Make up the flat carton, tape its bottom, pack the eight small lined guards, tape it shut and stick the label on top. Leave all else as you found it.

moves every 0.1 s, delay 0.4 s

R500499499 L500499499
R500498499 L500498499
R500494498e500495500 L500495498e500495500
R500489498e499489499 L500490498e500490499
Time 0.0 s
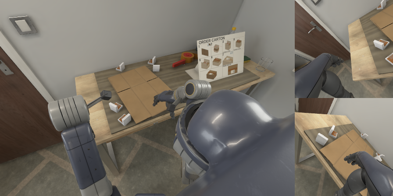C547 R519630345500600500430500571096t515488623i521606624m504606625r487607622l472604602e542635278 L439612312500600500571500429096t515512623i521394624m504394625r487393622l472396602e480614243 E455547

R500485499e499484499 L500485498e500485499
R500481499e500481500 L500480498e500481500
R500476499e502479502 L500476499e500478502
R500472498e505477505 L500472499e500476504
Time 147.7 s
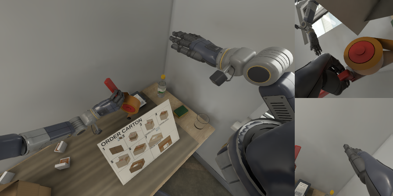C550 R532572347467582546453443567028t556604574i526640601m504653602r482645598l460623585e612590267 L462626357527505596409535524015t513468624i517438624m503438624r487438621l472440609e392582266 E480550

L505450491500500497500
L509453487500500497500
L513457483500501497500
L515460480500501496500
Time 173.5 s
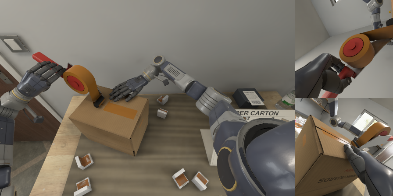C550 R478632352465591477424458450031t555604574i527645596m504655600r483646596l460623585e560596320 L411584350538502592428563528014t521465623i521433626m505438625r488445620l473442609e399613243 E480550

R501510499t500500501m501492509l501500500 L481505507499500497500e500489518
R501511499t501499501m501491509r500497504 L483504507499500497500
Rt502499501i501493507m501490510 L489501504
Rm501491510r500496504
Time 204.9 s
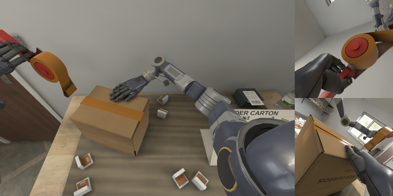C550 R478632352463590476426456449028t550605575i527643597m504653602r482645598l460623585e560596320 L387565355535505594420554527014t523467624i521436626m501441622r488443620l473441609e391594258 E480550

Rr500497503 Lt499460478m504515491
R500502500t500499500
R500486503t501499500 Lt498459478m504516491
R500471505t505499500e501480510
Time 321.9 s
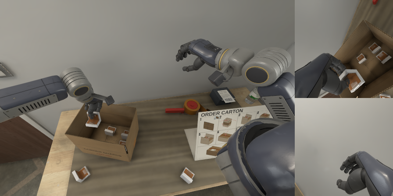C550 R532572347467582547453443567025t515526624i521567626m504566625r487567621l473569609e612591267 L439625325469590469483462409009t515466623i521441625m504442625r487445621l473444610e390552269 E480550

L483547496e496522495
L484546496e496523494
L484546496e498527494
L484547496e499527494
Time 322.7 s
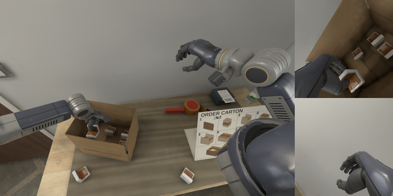C550 R532572347467582547453443567025t515526624i521567626m504566625r487567621l473569609e612591267 L431652323469590468483462409009t515466623i521441625m504442625r487445621l473444610e388568266 E480550

L499527498e507516501
L500526499e508516502
L500524499e508515502
L500515499
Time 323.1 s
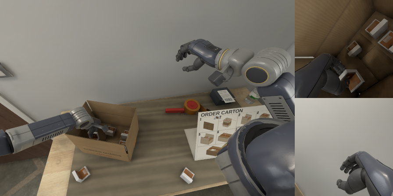C550 R532572347467582547453443567025t515526624i521567626m504566625r487567621l473569609e612591267 L425674323469590468483462409009t515466623i521441625m504442625r487445621l473444610e389578265 E480550

L500504499
hold
Lt500494499m500503499r501502499
hold
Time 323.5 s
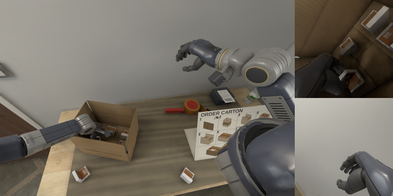C550 R532572347467582547453443567025t515526624i521567626m504566625r487567621l473569609e612591268 L424685322469590469483462409009t515466623i521441625m504442625r487445621l473444610e392585265 E480550

Lt500495499i500504499
Lt500498500i500501500m500501500r499500500
Lt500500499i500499500m500499500r499499500l500499500
Lt500501499i500498500m500497500r500497500l500497500
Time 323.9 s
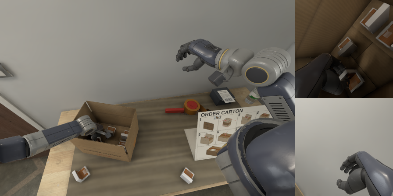C550 R532572347467582547453443567025t515526624i521567626m504566625r487567621l473569609e612591268 L424687322469590469483462409009t515466623i521441625m504442625r488445621l473444610e393586265 E480550

Lt500503500i500496500m500496500r500496500l500496500
Lt500504500i500496500m500495500r500495500l500495500
Li500496500m500496500r500496500l500496500
Lt500502500i500497500m500495500r500492500l500492500
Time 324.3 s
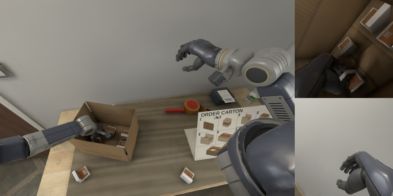C550 R532572347467582547453443567025t515526624i521567626m504566625r487567621l473569609e612591268 L424687322469590469483463409011t515467624i521441625m504442625r488445621l473444610e393586265 E480550

Lt500501501l500492500
Lt500501501
L500496499i500499500
L501477499t500501500
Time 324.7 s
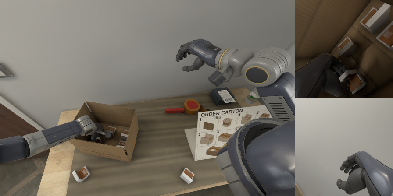C550 R532572347467582547453443567025t515526624i521567626m504566625r487567621l473569609e612591268 L424687323469590469483463409020t515471623i521436625m504437625r488439621l473438610e393586265 E480550

L503456499e488474498
L508447500e490469501
R500499498 L514448501e495472504
L516449501l500501500e498472506
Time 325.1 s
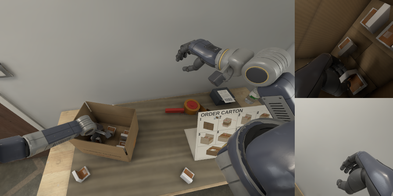C550 R532572347467582547453443567025t515526624i521567626m504566625r487567621l473569609e612591268 L424686323469590469483463409024t515472624i521434625m504433625r487433621l473430610e392586265 E480550

L517448501e500471507
L517448501e502472507
L517449501e503474506
L516448501e504474505
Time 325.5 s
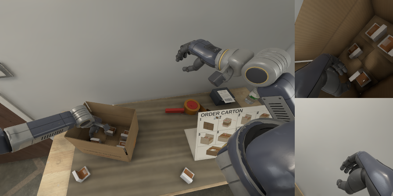C550 R532572347467582547453443567025t515526624i521567626m504566625r487567621l473569609e612591267 L428665323469590469483463409025t515473624i521433625m504433625r487433621l473430610e389574265 E480550

L515452501e506476506
L509471500e503486503
L503490499e501496501
hold
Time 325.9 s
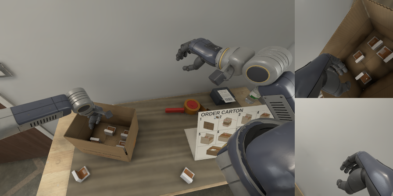C550 R532571347467582547453443567025t515526624i521567626m504566625r487567621l473569609e612590268 L434645324469590469483463409025t515473624i521433625m504433625r487433621l473431610e389561268 E480550

hold
hold
hold
L519494489501502499500t500503500i500497500m500497500r500497500l500497500
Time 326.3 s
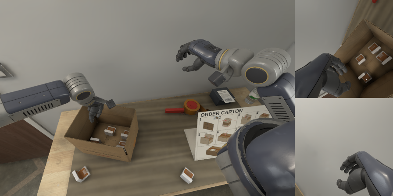C550 R532572347467582547453443567025t515526624i521567626m504566625r487567621l473569609e612591268 L439629325469590469483463409025t515473624i521433625m504433625r487433621l473431610e390555269 E480550

L539488479502505498500t500505500i500495500m500495500r500495500l500495500
L547485476503507499500t500505500i500495500m500495500r500495500l500494500e515490514
L547485476503507499500t500504500i500496500m500496500r500496500
L547487475502506498500t500505500i500496500m500496500r500496500l500496500
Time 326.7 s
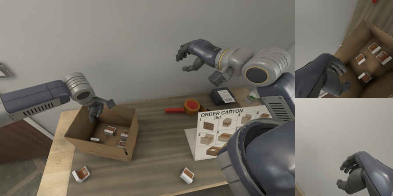C550 R532572347467582547453443567025t515526624i521567626m504566625r487567621l473569609e612591267 L439629325469590469483463409025t515473624i521433625m504433625r487433621l473431610e390555269 E480550

L547489476502506498500i500496500m500496500r500496500l500497500
L546491476503507499500l500497499e529496521
L546493476503507499500e532496521
L547496475503507498500l500499500e534498520
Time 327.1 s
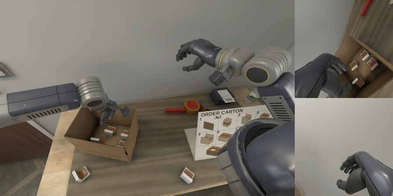C550 R532572347467582547453443567025t515526624i521567626m504566625r487567621l473569609e612591268 L458623316468592475474467409035t515478624i521428625m504428625r487427621l473425610e396551275 E480550

L547498475502506498500
L547499475502507498500
L546501475503507498500
L544504476503507499500e547502512
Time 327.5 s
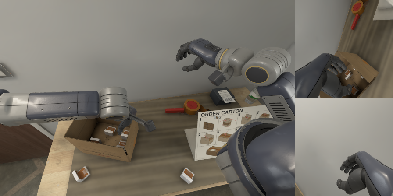C550 R532572347467582547453443567025t515526624i521567626m504566625r487567621l473569609e612591268 L479620306468593483464471411043t515482624i521424625m504424625r487423621l473422609e408550283 E480550

L542509477503506499500
L539515479502506498500
L536522480502505498500
L531530483502504499500e538517501
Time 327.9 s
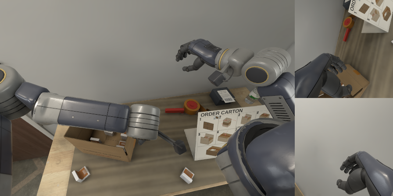C550 R532572347467582547453443567025t515526624i521567626m504566625r487567621l473569609e612591268 L500620296469594490455475414043t515482624i521424625m504424625r487423621l472421609e426552291 E480550

Re500500499 L528537484502504499500e535520498
L527541485502504498500e532525496
L526543486502504498500e530526494
L525543486502504499500e530528491
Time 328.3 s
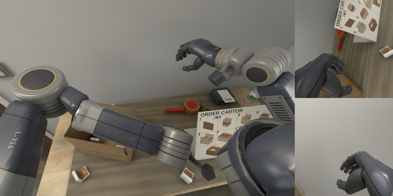C550 R532572347467582547453443567025t515526624i521567626m504566625r487567621l473569609e612590268 L517626288469595495447479418043t515482624i521424625m504424625r487423621l472421609e446556294 E480550

L525544486502503499500e531528488
L525544486502503498500e529527486
L525543486502504498500e528527483
L525544486502504499500e528527480
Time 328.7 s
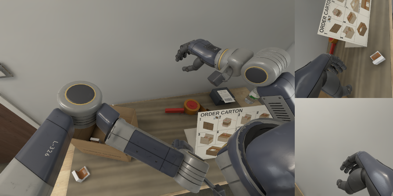C550 R531572347467582547453443567025t515526624i521567626m504566625r487567621l473569609e612590268 L530644282471596500442482421043t515482624i521424625m504424625r487423621l472421609e461566293 E480550

L523541487501504499500e525523480
L514525491e514515487
hold
hold
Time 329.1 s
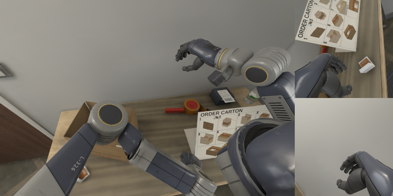C550 R531572347467582547453443567025t515526624i521567626m504566625r487567621l473569609e612590268 L541664276472596504437484424043t515482624i521424625m504424625r487423621l472421609e474578286 E480550

L499499500501500499500
hold
hold
L500515500500499500500
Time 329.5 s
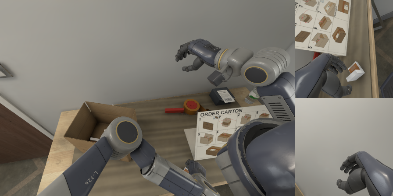C550 R531572347467582547453443567025t515526624i521567626m504566625r487567621l473569609e611590268 L547675273472596505435485426043t515482624i521424625m504424625r487423621l472421609e481585281 E480550

L499530501
L498532501500499500500e505517489
L499525500e505512490
L500514499e503507494
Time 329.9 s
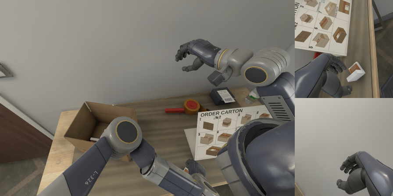C550 R531572347467582547453443567025t515526624i521567626m504566625r487567621l473569609e612590268 L548675273473596506434486426043t515482624i521424625m504424625r487423621l472421609e481585281 E480550

hold
hold
L499499499t500496500i500504500m500504500r500504500l500503500
Lt500488500i500512500m500512500r500512500l500511500
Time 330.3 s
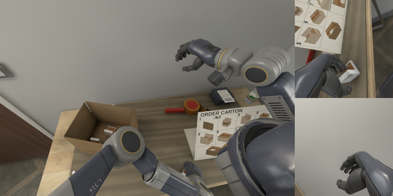C550 R531572347467582547453443567025t515526624i521567626m504566625r487567621l473569609e611590268 L547688274472596505436486425043t515482624i521424625m504424625r487423621l472421609e483592276 E480550

Lm500512500l500511500
Lt500489500i500512500m500512500r500512500l500511500
Lt500490500m500505500l500508500
Lt500497500i500505500m500505500l500506500
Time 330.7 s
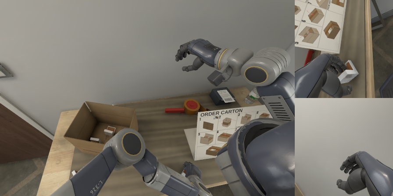C550 R531572347467582547453443567025t515526624i521567626m504566625r487567621l473569609e612590268 L548689274473596505436486425043t515482624i521424625m504424625r487423621l472421609e483592276 E480550

Lt500500499i500501500m500501500r500506500l500507500
Lt501496498i499503499m500502499
Lt501491497i499505498m500502499
Lt501489497m500503499r500501500
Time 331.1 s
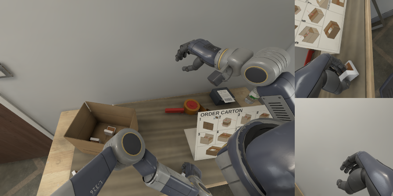C550 R531572347467582547453443567025t515526624i521567626m504566625r487567621l473569609e612590268 L547689274473596505436486425015t515468625i521439626m504439626r487439621l472436610e483592276 E480550

Li500506498m500503499r500502499
hold
Li500507498m500503499l500501500
hold
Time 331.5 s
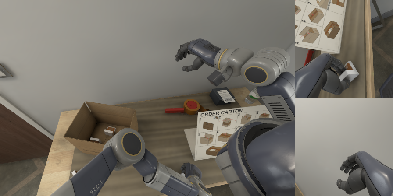C550 R531572347467582547453443567025t515526624i521567626m504566625r487567621l473569609e611590268 L547689274473596505436486425013t515468624i521440625m504440625r487444622l472443610e483592276 E480550

hold
L499478499
L498456500e494476516
L492449503500499500500e488471520
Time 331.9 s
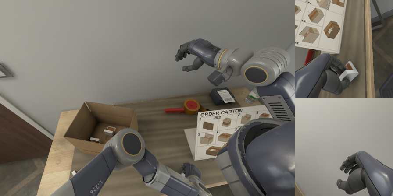C550 R531572347467582547453443567025t515526624i521567626m504566625r487567621l473569609e612590268 L547689274473596506436486425011t515467624i521440625m504441625r487445621l472443610e483592276 E480550

L486452506500498500500e482473520
L480454509500497500500e479474519
L476455511500497501500e476473518
L475455511500497501500e474473516
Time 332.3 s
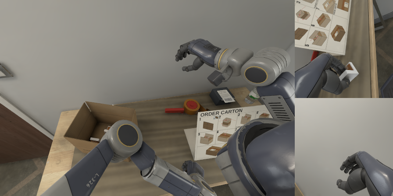C550 R531572347467582547453443567025t515526624i521567626m504566625r487567621l473569609e611590268 L547677274473596506436486425010t515467624i521441625m504441625r487445621l472444610e481588280 E480550

L475455511500496501500e472473514
L475456511500496501500e473474511
L475456512500496500500t499491498m500503499e472472509
L475456512500497500500e471473507
